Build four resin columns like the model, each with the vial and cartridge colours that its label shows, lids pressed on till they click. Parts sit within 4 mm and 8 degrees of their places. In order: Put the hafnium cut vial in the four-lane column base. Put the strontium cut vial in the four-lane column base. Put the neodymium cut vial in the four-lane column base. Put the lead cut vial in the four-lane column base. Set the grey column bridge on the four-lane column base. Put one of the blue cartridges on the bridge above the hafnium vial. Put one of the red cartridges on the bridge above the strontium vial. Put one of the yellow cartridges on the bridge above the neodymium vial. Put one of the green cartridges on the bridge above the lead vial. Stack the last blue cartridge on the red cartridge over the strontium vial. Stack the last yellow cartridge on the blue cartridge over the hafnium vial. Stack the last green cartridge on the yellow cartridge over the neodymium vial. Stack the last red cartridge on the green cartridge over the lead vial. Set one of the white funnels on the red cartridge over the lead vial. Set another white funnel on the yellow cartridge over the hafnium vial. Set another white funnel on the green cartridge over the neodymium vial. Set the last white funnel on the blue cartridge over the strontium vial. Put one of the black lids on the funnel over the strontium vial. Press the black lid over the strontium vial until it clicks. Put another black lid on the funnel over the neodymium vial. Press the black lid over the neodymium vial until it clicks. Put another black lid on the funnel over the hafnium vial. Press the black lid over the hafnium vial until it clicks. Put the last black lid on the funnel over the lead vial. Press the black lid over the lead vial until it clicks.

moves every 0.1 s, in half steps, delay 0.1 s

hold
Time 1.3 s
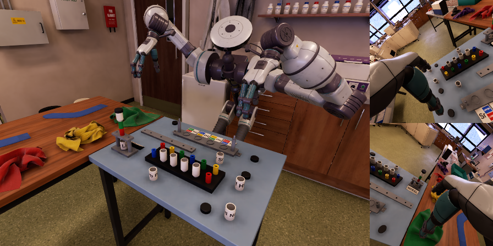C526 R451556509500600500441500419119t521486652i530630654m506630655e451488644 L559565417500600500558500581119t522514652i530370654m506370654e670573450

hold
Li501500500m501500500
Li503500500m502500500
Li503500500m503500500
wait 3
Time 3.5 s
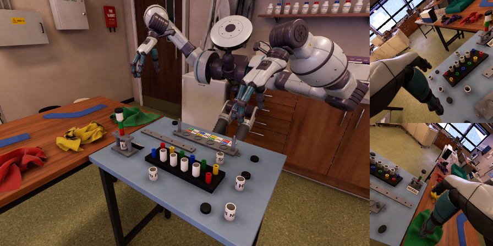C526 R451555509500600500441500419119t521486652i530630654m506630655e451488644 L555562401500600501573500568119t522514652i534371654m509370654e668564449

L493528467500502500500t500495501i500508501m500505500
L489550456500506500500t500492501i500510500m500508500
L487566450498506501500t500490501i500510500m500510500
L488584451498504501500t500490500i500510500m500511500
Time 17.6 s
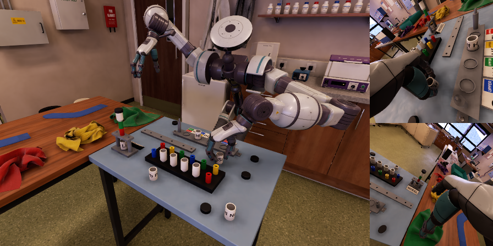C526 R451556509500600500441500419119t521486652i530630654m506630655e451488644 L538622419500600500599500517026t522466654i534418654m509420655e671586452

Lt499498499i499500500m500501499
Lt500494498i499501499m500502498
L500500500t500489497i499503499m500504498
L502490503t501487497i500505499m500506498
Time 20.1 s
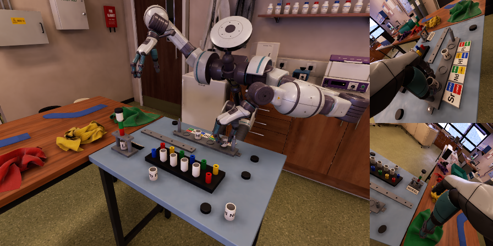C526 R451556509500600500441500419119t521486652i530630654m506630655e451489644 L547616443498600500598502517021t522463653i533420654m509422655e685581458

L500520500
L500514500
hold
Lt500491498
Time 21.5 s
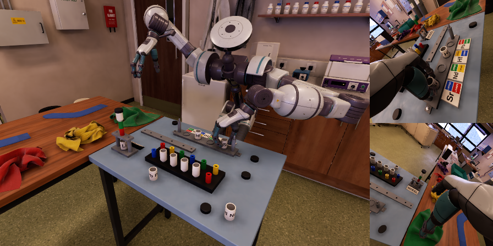C526 R451556509500600500441500419119t521486652i530630654m506630655e451489644 L547619443499600500598501517027t522466653i533418654m509420655e685582458

L500488500t500510500i500489500m500489500
L500476500t500508500i500492500m500492500
L500458500i500496500
L500442500i501500500
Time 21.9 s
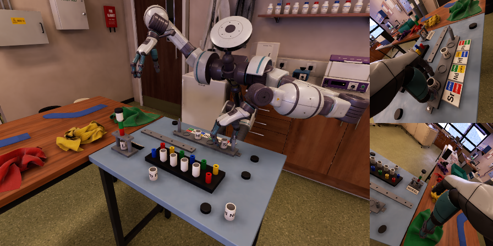C526 R451556509500600500441500419119t521486652i530630654m506630655e451489644 L547616443499600499598501517051t521477653i533405654m509406655e684582458

L500430500i500501500e491478492
L498428497e485476490
L494450469
L492480438
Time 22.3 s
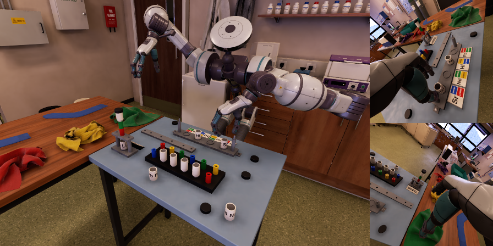C526 R451556509500600500441500419119t521486652i530630654m506630655e451488644 L547602443499600499598501517054t521479653i534405654m509404655e682578456

L490502414
L488508403
L488510399
L489510400e465504483
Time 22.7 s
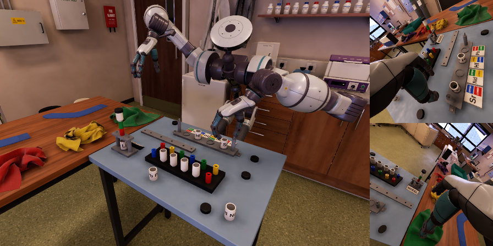C526 R451556509500600500441500419119t521486652i530630654m506630655e451488644 L544600426499600500599501517054t521479653i533405654m509404655e676579453

L489510400e462502482
L486512400e457504481
L486516400e449506479
L488514399e447506480
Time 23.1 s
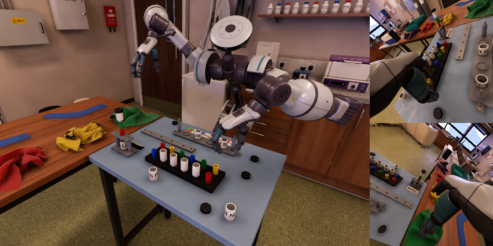C526 R451556509500600500441500419119t521486652i530630654m506630655e451488644 L542602404499600501599501517054t521479653i533405654m509404655e667580449

L489514400497500499500e445502481
L489514400
L487516401
L487516401
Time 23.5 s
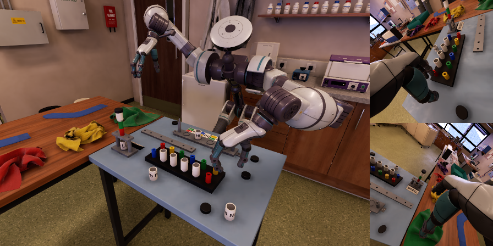C526 R451556509499600500441500419119t521486652i530630654m506630655e451488644 L540605382499600501599501517054t521479653i533405654m509404655e655581445

L488518403
L489518407
L490516425497500499500e430486487
L493514444
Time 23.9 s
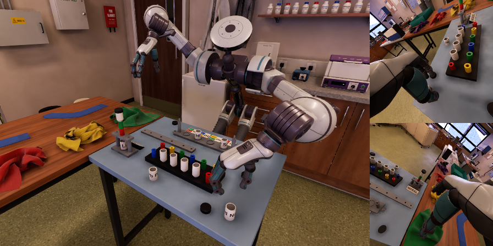C526 R451556509499600500441500419119t521486652i530630654m506630655e451488644 L537609362499600501599501517054t521479653i533405654m509404655e638582441

L497510463
L498510480
L499506491
L501502497499500498500
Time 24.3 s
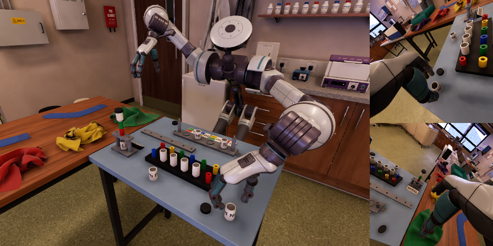C526 R451556509500600500441500419119t521486652i530630654m506630655e451488644 L536612353499600500599501517054t521479653i533405654m509404655e629580440

hold
hold
hold
hold
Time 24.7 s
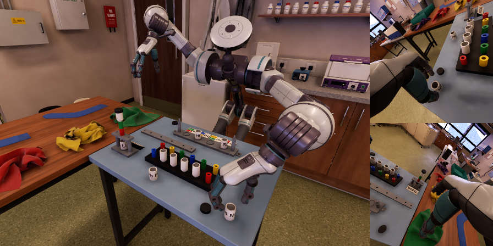C526 R451556509500600500441500419119t521486652i530630654m506630655e451488644 L536612353500600500599500516054t521479653i533405654m509404655e629580440

L497516499t500496500i500503500m500504500
L497532499t500495500i500505500m500505500
L497542499t500495500m500505500
L499536498t500495500i500504500m500505500
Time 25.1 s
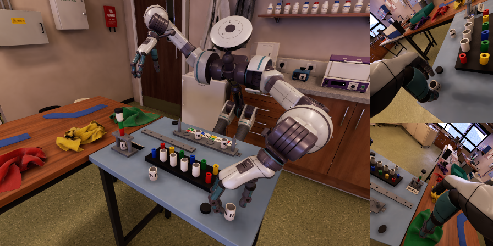C526 R451556509500600500441500419119t521486652i530630654m506630655e451488644 L536617353500600500599500516047t522476653i533409654m509408655e628581440

L500526500t500496500i500504500m500505500
L501514502t500496500i500504500m500505500
Lt500496500i500504500m500505500
Lt500495500i500504500m500505500
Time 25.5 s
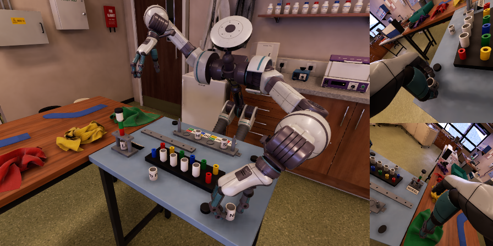C526 R451556509500600500441500419119t521486652i530630654m506630655e451488644 L536621352500600500599500516036t522471654i533414654m509415655e629584441

Lt500495500i500504500m500505500
Lt500495500i500504500m501505500
Lt499495500i500504500m501505500
Lt499495500i500504500m500505500
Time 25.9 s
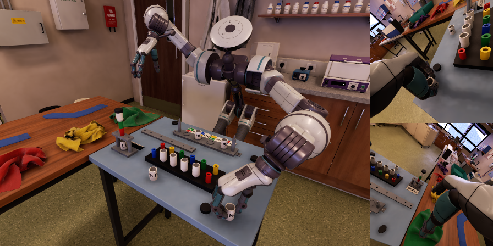C526 R451556509500600500441500419119t521486652i530630654m506630655e451488644 L536621352500600500599500517025t522465654i533419654m509421655e629584441

Lt500500499i500505500m500501499
Lt500496499i500501500m500502499
L500498500t501491498i500501499m500504498
L500488500t501489498i500502499m499505499
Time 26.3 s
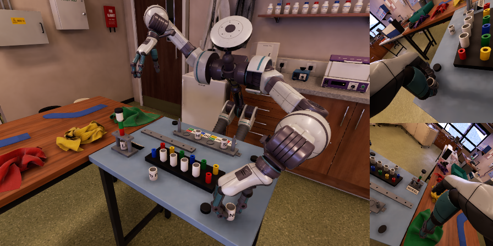C526 R451556509500600500441500419119t521486652i530630654m506630655e451488644 L536621352500600500599500517023t521465653i534421655m509422655e629584441

L499476505
L499472526i499504499e526490501
L499474551m500505498e551494505
L499472574
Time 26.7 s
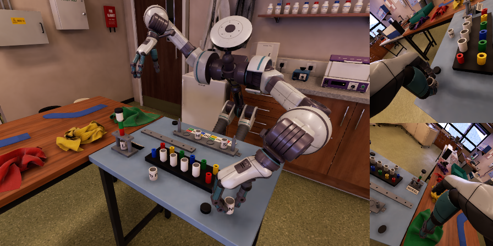C526 R451556509500600500441500419119t521486652i530630654m506630655e451488644 L535617356500600500599500517021t522463653i534420655m509422655e631583440

L499466591t501490497m500506497
L497464599t501488497i499505499
L495466600
L495468600m500506498e556494514
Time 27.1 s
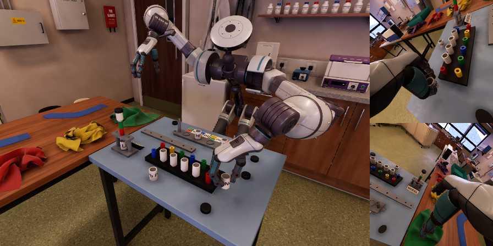C526 R451556509500600500441500419119t521486652i530630654m506630655e451488644 L535609376500600499599500517021t522463653i533420655m509422655e646583443

L497470599i500506498e551488512
L498470600
L496472601503500501500
L496476601
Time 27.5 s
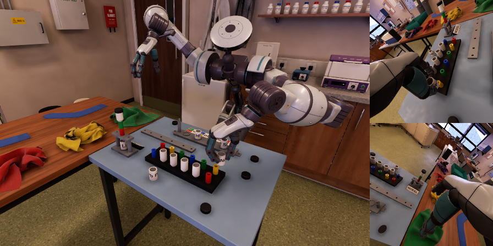C526 R451556509500600500441500419119t521486652i530630654m506630655e451488644 L534603398500600499599500517021t522463653i534421654m509422655e657581445

L497480603501500502500
L497482603e528488509
L497486603
L495494604
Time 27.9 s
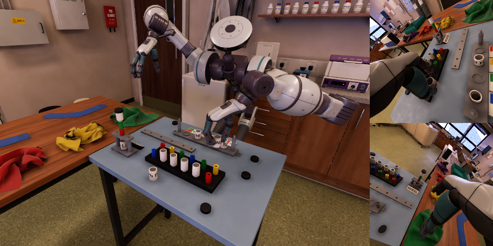C526 R451556509500600500441500419119t521486652i530630654m506630655e451488644 L533599423499600499599501517021t522463653i534421654m509422655e665579448

L497502603
L498514600
L496528594e515504505
L497548575
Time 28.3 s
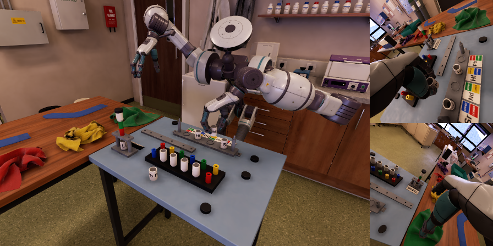C526 R451556509500600500441500419119t521486652i530630654m506630655e451488644 L532601442499600499599501517021t522463653i534421654m509422655e667580449

L498560557
L498562533503500501500
L499550514t500490498i499504499
L500530504501502502500t500491498m500505498
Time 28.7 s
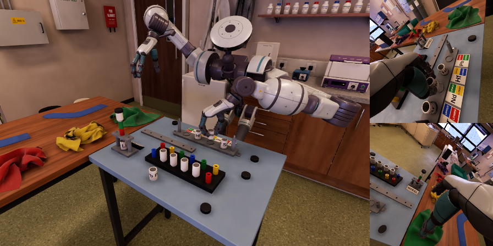C526 R451556509500600500441500419119t521486652i530630654m506630655e451488644 L532613453499600499598501517021t522463653i534421654m509422655e669583450

Lt500492498i499503499
hold
hold
hold
L500504500
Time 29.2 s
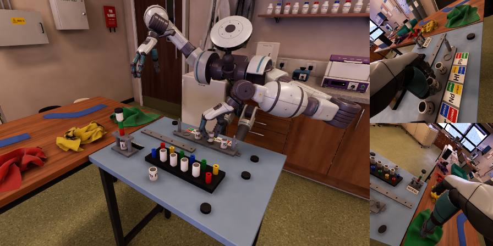C526 R451556509500600500441500419119t521486652i530630654m506630655e451488644 L532615453498600500599502516021t521463653i534421654m509422655e670585451

L500510500501500497500
L500518500
L498520501
L501514502
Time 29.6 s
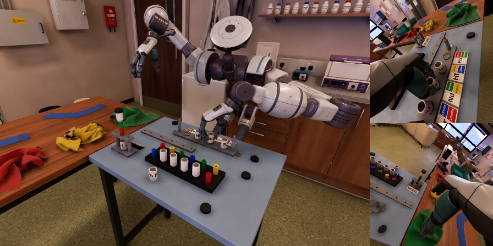C526 R451556509500600500441500419119t521486652i530630654m506630655e451488644 L532617453500600500599500516021t521463653i534421654m509422655e670585451

hold
Lt501490497i499504499
Lt501489497
Lt501491498
L499500498t500497500i500501500m500502500
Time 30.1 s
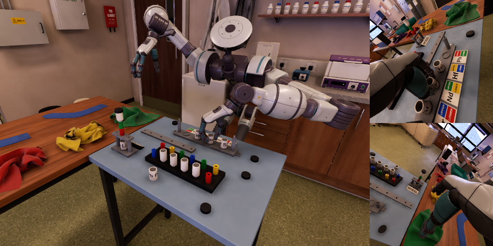C526 R451556509500600500441500419119t521486652i530630654m506630655e451488644 L532619453499600500599501516021t521463653i533421654m509422654e670586451

Lt500501500i500499500m500499500
L500500500
Lt500501500i500499500m500499500
Li500499500m500499500
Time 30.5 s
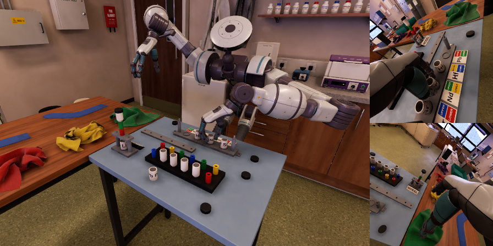C526 R451556509500600500441500419119t521486652i530630654m506630655e451488644 L532619453500600500599500516024t521465653i533420654m509421655e670586451

Lt500503500i500497500m500497500
Lt500507500i500493500m500491500
L500498500t500509500i500490500m500489500
L500488500t500510500i500488501m500489500
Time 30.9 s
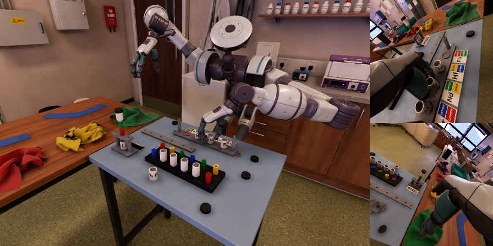C526 R451556509500600500441500419119t521486652i530630654m506630655e451488644 L532619453500600500599500516038t521471654i534413654m510413655e670586451

L499474498t500508500m500492500
L493456492500498500500i500496500e486480492
L482444485e471474486
L464438465499498498500
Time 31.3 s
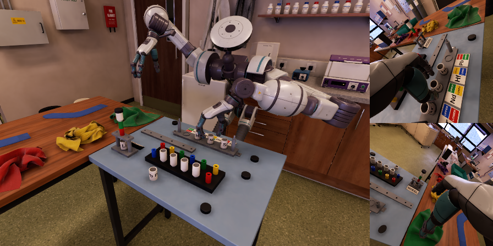C526 R451556509500600500441500419119t521486652i530630654m506630655e451488644 L531611452499600500599501517053t521479654i534405655m510405655e669584450

L446444446500496500500
L432458433500494500500
L426472427500492500500e419490475
L426482427498492501500e424490479
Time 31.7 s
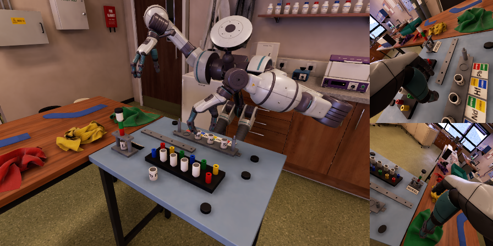C526 R451556509500600500441500419119t521486652i530630654m506630655e451488644 L519601440500600501598500520054t521479654i534405655m510405655e655581445

L426490427498494501500e421494483
L425498425498494501500e416498486
L424504424498494501500e418500489
L424510424498492501500e422496492
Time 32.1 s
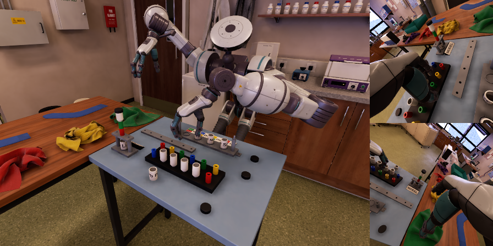C526 R451556509499600500441500419119t521486652i530630654m506630655e451488644 L502599424500600501597499525054t521479654i534405655m510405655e638579441

L425512425498492501500
L425516425496494500500
L426522427497494502500
L430530430497494502500
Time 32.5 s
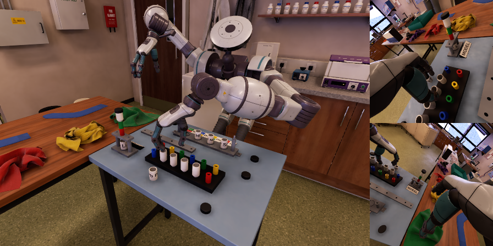C526 R451556509499600500441500419119t521486652i530630654m506630655e451488644 L486601408501600501596499529054t521479654i534405655m510405655e619579440

L437534435497494502500e428502507
L450536448498494501500e442502508
L466534464
L482530480
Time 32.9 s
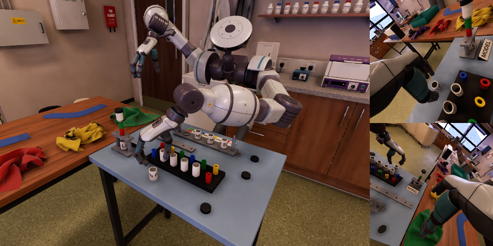C526 R451556509500600500441500419119t521486652i530630654m506630655e451488644 L474608395500600502594499533054t521479654i534405655m510405655e603579441

L492520491
L498510497
L500504500
hold
